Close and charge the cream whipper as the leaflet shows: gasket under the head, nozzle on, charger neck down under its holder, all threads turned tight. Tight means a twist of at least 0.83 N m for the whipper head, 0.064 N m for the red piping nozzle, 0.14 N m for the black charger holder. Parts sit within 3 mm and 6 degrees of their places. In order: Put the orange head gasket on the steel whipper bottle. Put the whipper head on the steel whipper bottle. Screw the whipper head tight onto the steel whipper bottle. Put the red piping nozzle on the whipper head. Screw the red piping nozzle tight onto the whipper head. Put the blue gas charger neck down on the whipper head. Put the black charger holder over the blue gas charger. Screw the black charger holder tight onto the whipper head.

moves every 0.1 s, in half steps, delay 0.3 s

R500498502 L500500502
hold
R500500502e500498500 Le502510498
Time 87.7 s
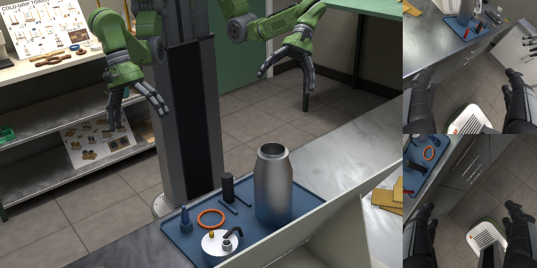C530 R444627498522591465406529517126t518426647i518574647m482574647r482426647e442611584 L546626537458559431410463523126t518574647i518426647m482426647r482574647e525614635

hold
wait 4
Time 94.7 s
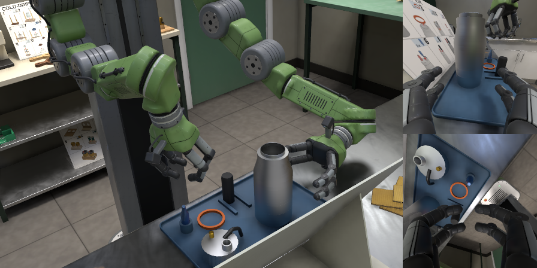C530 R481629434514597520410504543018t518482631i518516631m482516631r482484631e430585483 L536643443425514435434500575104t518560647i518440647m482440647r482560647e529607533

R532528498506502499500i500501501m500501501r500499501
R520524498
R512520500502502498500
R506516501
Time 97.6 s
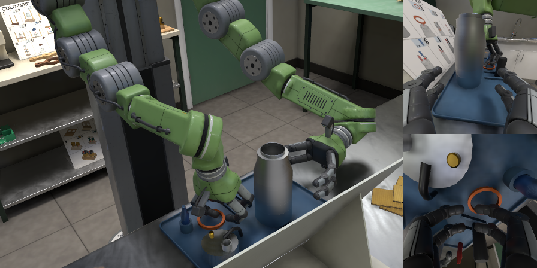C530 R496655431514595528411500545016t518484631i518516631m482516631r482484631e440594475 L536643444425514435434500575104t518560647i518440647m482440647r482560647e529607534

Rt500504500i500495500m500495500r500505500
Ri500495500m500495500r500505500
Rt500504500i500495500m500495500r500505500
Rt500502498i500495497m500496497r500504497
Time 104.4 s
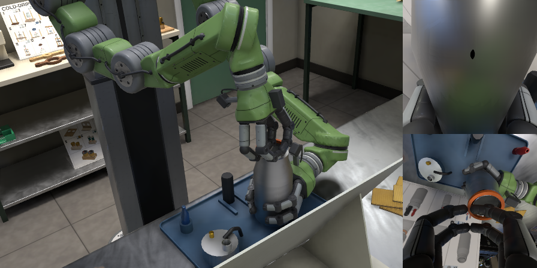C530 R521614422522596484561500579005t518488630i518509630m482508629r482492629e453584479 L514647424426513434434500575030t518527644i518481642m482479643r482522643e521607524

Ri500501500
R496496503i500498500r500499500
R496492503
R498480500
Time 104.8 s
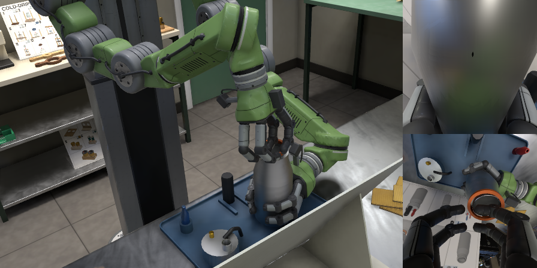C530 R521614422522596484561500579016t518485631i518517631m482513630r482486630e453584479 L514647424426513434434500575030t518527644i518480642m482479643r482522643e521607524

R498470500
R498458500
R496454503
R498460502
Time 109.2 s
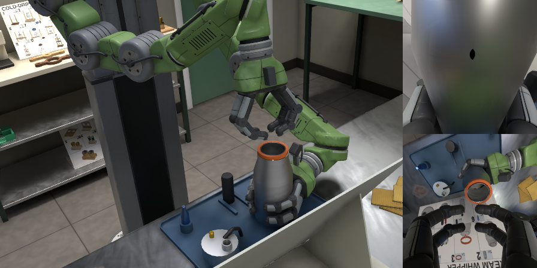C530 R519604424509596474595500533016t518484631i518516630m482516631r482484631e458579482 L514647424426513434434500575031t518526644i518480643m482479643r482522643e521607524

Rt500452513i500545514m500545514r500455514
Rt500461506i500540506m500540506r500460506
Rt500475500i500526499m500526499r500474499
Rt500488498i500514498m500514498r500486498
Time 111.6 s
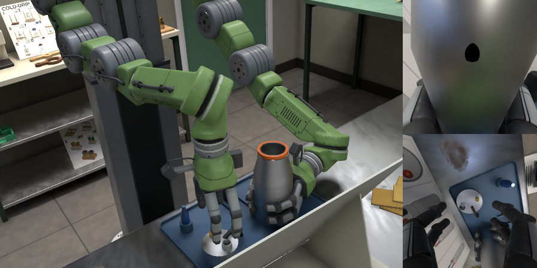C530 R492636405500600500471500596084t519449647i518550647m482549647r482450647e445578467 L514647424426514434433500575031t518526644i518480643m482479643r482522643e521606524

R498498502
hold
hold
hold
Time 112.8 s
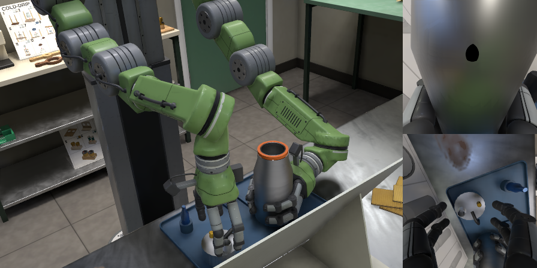C530 R492645405500600501470499596084t519450647i518550647m482549647r482450647e445581467 L514647424426514434434500575031t518526644i518480643m482479643r482522643e521606523

R496518503t500507500i500495500m500495500r500505500
R498508502
R498502502t500502500i500495500m500495500r500505500
Ri500495500m500495500r500505500
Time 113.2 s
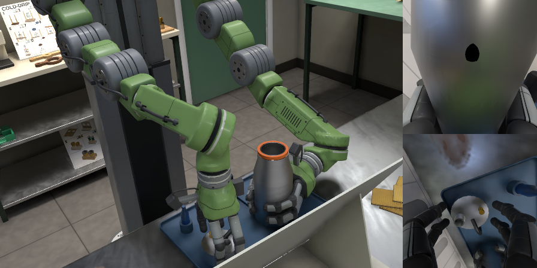C530 R492651405500600500471500596081t519452647i518549647m482548647r482451647e445583467 L514647424426514434433500575031t518526644i518480643m482479643r482522643e521606524

Rt500501500i500495500m500495500r500505500
Rt500504500i500495500m500495500r500505500
Rt500505500i500495500m500495500r500505500
Rt500505500i500495500m500495500r500505500
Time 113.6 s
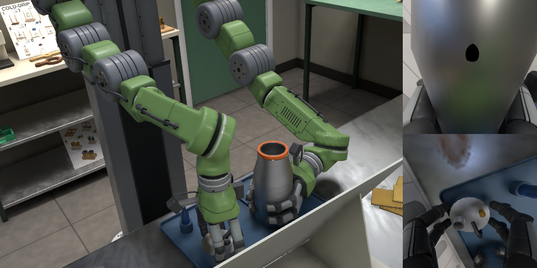C530 R492652405500600500471500596071t519456647i518543647m482542647r482457647e445584467 L514647424426514434434500575031t518526644i518480643m482479643r482522643e521606523

Rt500505500i500500499m500495500r500501500
Rt500505499i500492499m500492499r500508499 Lt500475490i500519496m500530488
Rt500516497i500475495m500476495r500524495
R498494502t500526493i500461488m500462488r500538488
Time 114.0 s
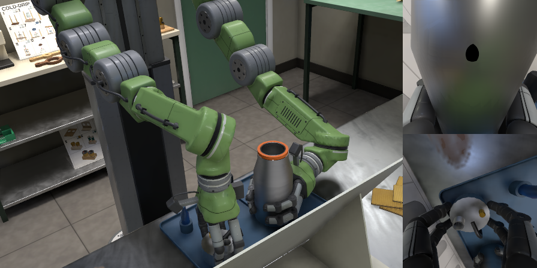C530 R492652405500600500471500596061t519461646i518538646m482537647r482462647e445584467 L514647424426514434434500575031t518526644i518479643m482479643r482522643e521606523

R498490502t500529492i500459486m500460486r500541486
R498478502
R498466502498496500500
R501448506498486500500
R504432509500474500500t499527493
R509418513502458500500
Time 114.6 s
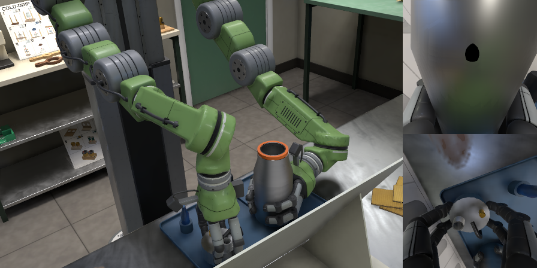C530 R492649405500600500470500595059t519462646i518537646m482536646r482463646e445583467 L514647424426514434434500575031t519526644i518479643m482479643r482522643e521606524

R513410514502442500500
R518406517500428502500
R518404519500420502500
R518402521500416502500e518446500
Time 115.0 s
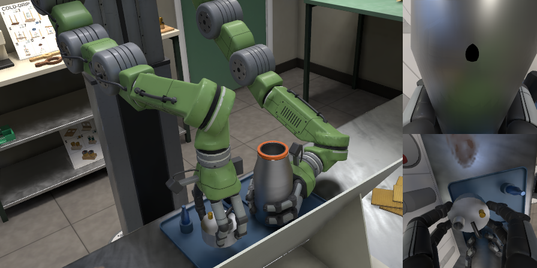C530 R494636407500600500450500586059t519462646i518537646m482536646r482463646e446576468 L514647424426514434434500575031t519526644i518479643m482479643r482522643e521606523

R521406522500416502500e518456498
R525416524500414500500e520456500
R528430527502414500500e523456502
R533450534502414502500e524466506
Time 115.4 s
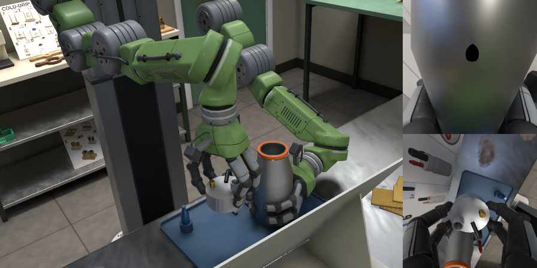C530 R498616410500600499411500546059t519462646i518537646m482536646r482463646e449566469 L514647424426514434434500575031t519526644i518479643m482479643r482522643e521606524

R538468537500414502500e526476509 Le503500495
R545484542500412500500e529488513
R548494546500412500500e529492515
R550498545500412500500e530492517
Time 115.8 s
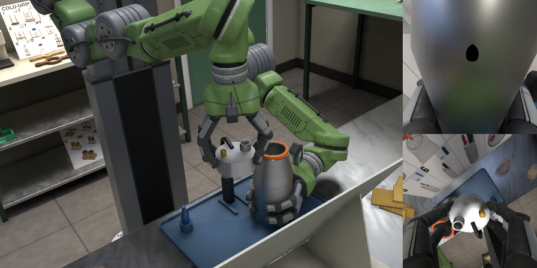C530 R505604416500600500401500487059t519462646i518537646m482536646r482463646e453559471 L514647424426514434434500575031t519526644i518479643m482479643r482522643e521606523

R550500545500414500500e531496514
R542500539502426500500
R533500532502440500500
R521498522500458498500
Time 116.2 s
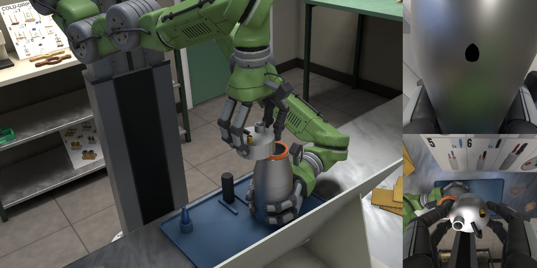C530 R515603425500600499428499431059t519462646i518537646m482536646r482463646e459557475 L514647424426514434434500575031t519526644i518479643m482479643r482522643e521606524

R511498516500474498500
R502498508500488500500
R498496502500496500500
hold
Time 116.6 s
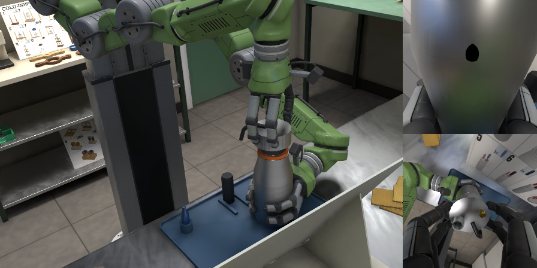C530 R522604430500600500459500409059t519462646i518537646m482536646r482463646e462556477 L514647424426514434434500575031t519526644i518479643m482479643r482522643e521606524

hold
R495502503
R495506503
R495512503
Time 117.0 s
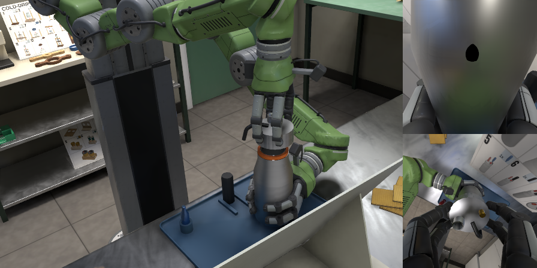C530 R522604431500600500463500407059t519462646i518537646m482536646r482463646e462555477 L514647424426514434434500575031t519526644i518479643m482479643r482522643e521606524

R493514504
R493516504
R495516503
R496516501i501460487m501461486r501540487
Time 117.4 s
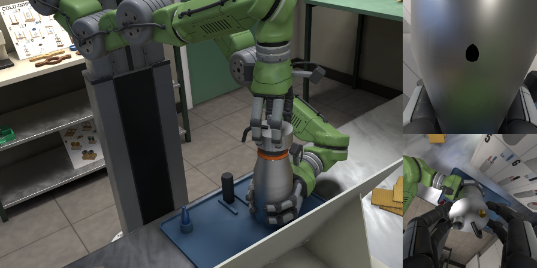C530 R522606431500600500463500407059t519462646i518537646m482536646r482463646e461557478 L514647424426514434434500575031t519526644i518479643m482479643r482522643e521606524

R496516503i501460487m501461486r501540487
R496512503i501460487m501461486r501540487
R496510503i501460487m501461486r501540487
R496508501i501460487m501461486r501540487
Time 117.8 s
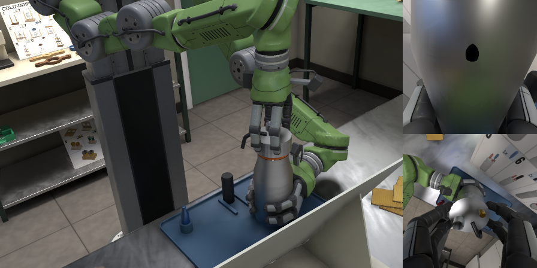C530 R522609431500600500463500407059t519462646i518537646m482536646r482463646e461560478 L514647424426514434434500575031t519526644i518479643m482479643r482522643e521606524

R496510501i501460487m501461486r501540487
Ri501460487m501461486r501540486
Ri501461487m501462486r501540486
Ri502461487m502462486r502540486
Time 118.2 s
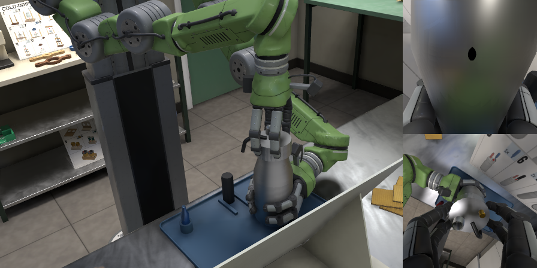C530 R522611431500600499462499407059t519462646i518537646m482535646r482463646e461561478 L514647424426514434434500575031t519526644i518479643m482479643r482522643e521606523

Ri502461488m502462487r502540487
R496508501502502500500i502461488m502462487r502540487
R496508501502518500500i502461488m502462487r502540487
R498506502502540500500i502461487m502462486r502540486
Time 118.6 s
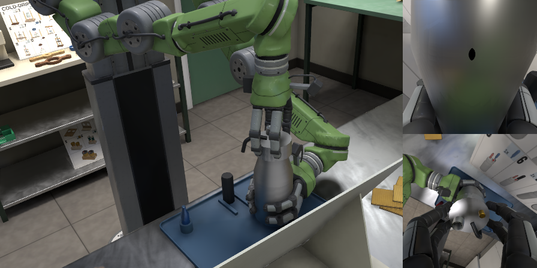C530 R522611431500600499462499407058t519462646i518537646m482535646r482463646e461561478 L514647424426514434434500575031t519526644i518479643m482479643r482522643e521606523

R499498504502574500500i502460487m502461486r502540487
R499498504500600500500i502460487m502461486r502540487
R501498504500614498500i502460487m502461486r502539487 L496498501r500470489
R501498504500618498500i502460487m502461486r502540487
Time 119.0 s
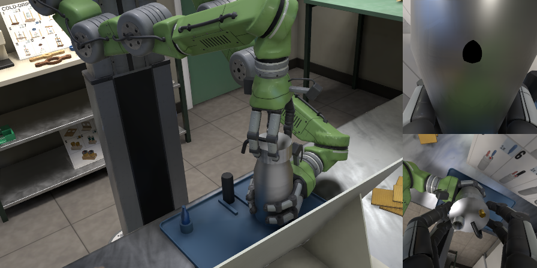C530 R522612431500600500446500416059t519463646i518537646m482536646r482463646e461563478 L514647424426514434434500575031t519526644i518479643m482479643r482522643e521606524

R499498504500620500500i502460487m502461486r502539487
R501498504500620500500i502460487m502461486r502540487
R501498504500620498500i502460487m502461486r502539487
R500498502500620498500i502460487m502461486r502539487
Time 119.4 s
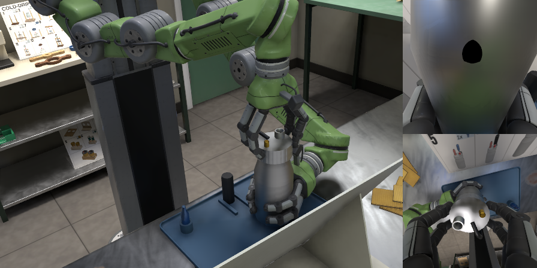C530 R522612431500600500402500481059t519463646i518537646m482536646r482463646e462567477 L514647424426513434434500575031t519526644i518479643m482479643r482522643e521606523

R498498502500620498500i502460487m502461486r502539487
R498498500500618498500i502460487m502461486r502539487
R500498500500620498500i502460487m502461486r502539487
R500498500500620498500i502460487m502461486r502539487
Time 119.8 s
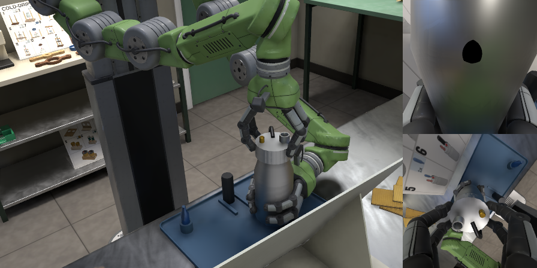C530 R522612431500600500420500560059t519463646i518537646m482536646r482463646e463571476 L514647424426513434434500575031t519526644i518479643m482479643r482522643e521606523

R498498500500620500500i502460487m502461486r502539487
R496498501500618498500i502460487m502462486r502539487
R496498501498620498500i502460487m502462486r502540487
R496498501500620498500i502460487m502462487r502540487
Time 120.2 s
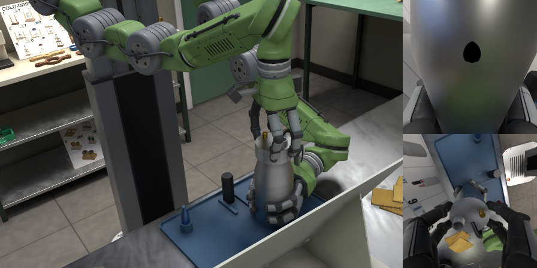C530 R523612431500600500492500600059t519462646i518537646m482535646r482463646e464573475 L514647424426513434434500575031t519526644i518479643m482479643r482522643e521606523

R496498501500618500500i502460487m502462487r502540487
R496498501500618500500i502460487m502462487r502540487
R496498501498620500500i502460487m502462487r502540487
R494498501500620498500i502460487m502462487r502540487
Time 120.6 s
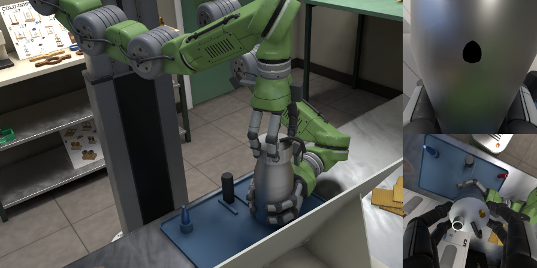C530 R523612431500600500569500572059t519462646i518537646m482535646r482463646e465575475 L514647424426513434434500575031t519526644i518479643m482479643r482522643e521606523

R495498503500620498500i502460487m502462486r502540486
R493498504500620498500i503460487m503462486r503540486
R495498503500620500500i503460487m503462487r503540487
R495498503500618500500i503461487m503462487r503540487
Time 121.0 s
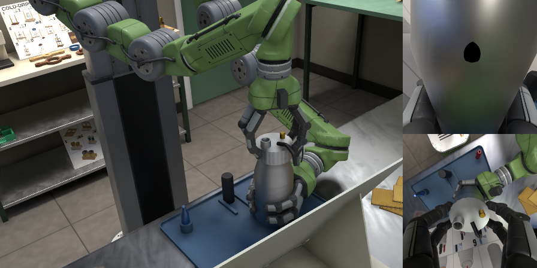C530 R522612430500600500600500497059t519462646i518537646m482535646r482463646e465576475 L514647424426513435434500575031t519526644i518479643m482479643r482522643e521606523

R495498505500618500500i503461487m503462486r503540486
R495498505498612498500i503461487m503462486r503540486
R495498505498590498500i503460487m503462486r503540486
R495498505500562500500i503461487m503462486r503540487
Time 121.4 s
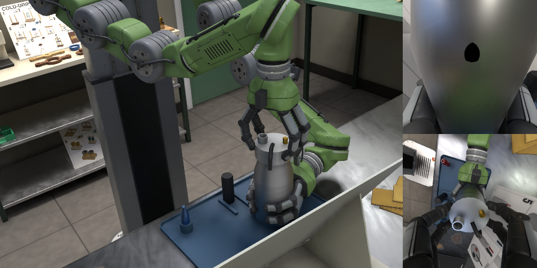C530 R522613430500600500564500424059t519462646i518537646m482535646r482463646e465577475 L514647424426513434434500575031t519526644i518479643m482479643r482522643e521606523

R497498505500532500500i503460487m503462486r503540487
R497498505500512500500i503460487m503462486r503540487
Ri503460487m503462486r503540487
Rt498527493i503460487m503461486r503540486
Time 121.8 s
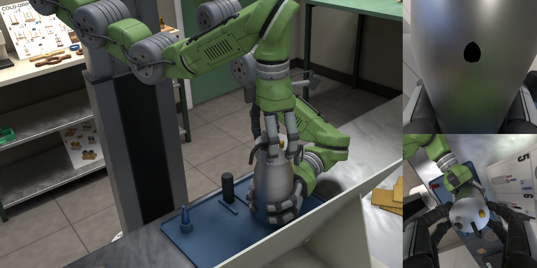C530 R522613430500600500513500401059t519462646i518537646m482535646r482463646e465577475 L514647424426513434434500575031t519526644i518479643m482479643r482522643e521606523

Ri503460487m503461486r503540486
R495498503500502498500i503460487m503461486r503540487
R495500505500506500500t499521496i502469492m502470492r502531492
R495500505500510500500t500507499i501489498m501489498r501511498
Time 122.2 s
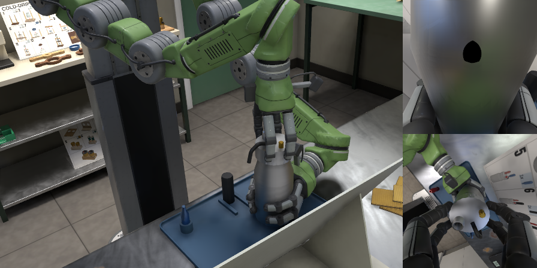C530 R522613430500600500510500401059t519462646i518537646m482535646r482463646e465577475 L514647424426513434434500575031t519526644i518479643m482479643r482522643e521606523

R497498505500508500500t500499500i500501500m500501500r500499500
R495500503500504500500t500499500i500501500m500501500r500499500
R495500503500502500500t500499500i500501500m500501500r500499500
Rt500498500i500502500m500502500r500499500
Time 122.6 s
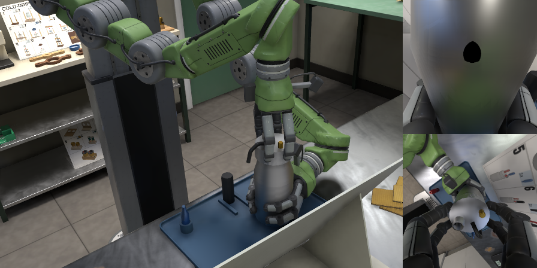C530 R522613431500600500505500400060t519461646i518538646m482536646r482462646e465577475 L514647424426513434434500575031t519526644i518479643m482479643r482522643e521606523

R497498505t500495500i500505500m500507500r500495500
R498488502t500492500i500509500m500510500r500492500
R496474503500498500500t500495500i500507500m500510500
R495458503500492500500i500504500m500504500r500496500
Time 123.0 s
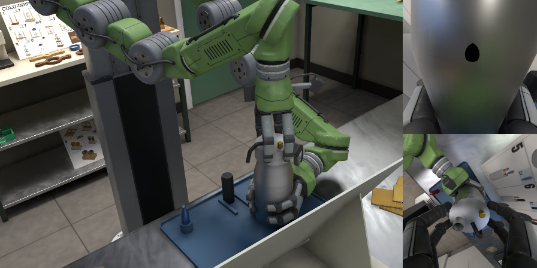C530 R522613431500600500503500400065t519459646i518540646m482539646r482459646e465578475 L514647424426514434434500575031t519526644i518479643m482479643r482522643e521606523

R493452505500480500500r500499500
R495460503500452500500m500499500e496452503 Le503498495
R496476503500422500500m500499500e493454504 Le503500495
R496490501500402500500e491456506 Le501500496
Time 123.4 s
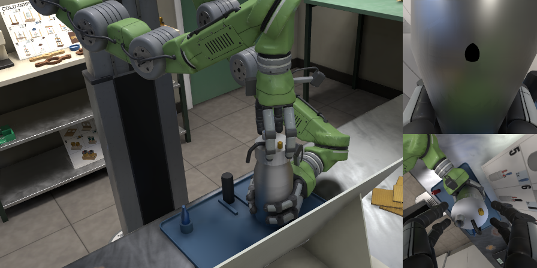C530 R523607431500600500507500400078t519453646i518547646m482548646r482453646e465571475 L514647424426514434434500575031t519526644i518479643m482479643r482522643e521606524

R496494501500392500500e495466503
R494496501500388500500
R494498501500388500500
R496500501500388500500e496474501 Le503498495
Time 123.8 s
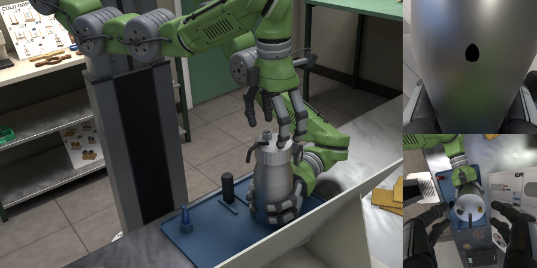C530 R522603431500600500560500420078t519453646i518547646m482548646r482453646e463563476 L514647424426514434434500575031t519526644i518479643m482479643r482522643e521607524

R496498503500388500500
R496496503500388500500
R496498501500388500500e500490498
R496498501500388500500
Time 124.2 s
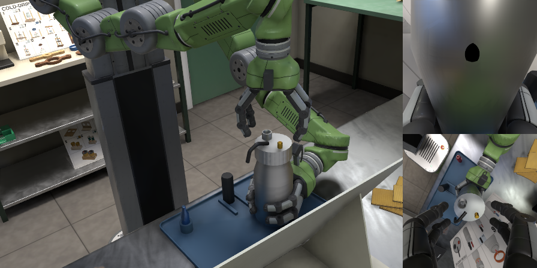C530 R522603431500600500599500487078t519453646i518547646m482548646r482453646e462558477 L514647424426514434434500575031t519526644i518479643m482479643r482522643e521606524

R496498501500388500500e504500497
R496496503500388500500
R496500503500388502500e504500497
R496498501500388500500e504502497 Le506488491
